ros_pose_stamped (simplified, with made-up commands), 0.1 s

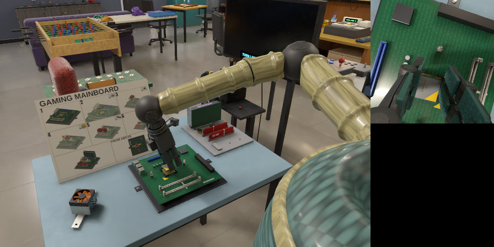R 705 -60 65, 1 -29 -96, -100 -1 -1, 33. Base. Camera 15 281 651, 75 -44 -49, -51 -86 -1
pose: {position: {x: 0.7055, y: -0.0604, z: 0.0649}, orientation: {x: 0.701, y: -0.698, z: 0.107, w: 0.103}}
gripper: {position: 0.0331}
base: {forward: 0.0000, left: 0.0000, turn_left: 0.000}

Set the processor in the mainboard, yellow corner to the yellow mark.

pose: {position: {x: 0.7053, y: -0.0598, z: 0.0626}, orientation: {x: 0.701, y: -0.697, z: 0.106, w: 0.107}}
gripper: {position: 0.0305}
base: {forward: 0.0001, left: 0.0000, turn_left: 0.000}
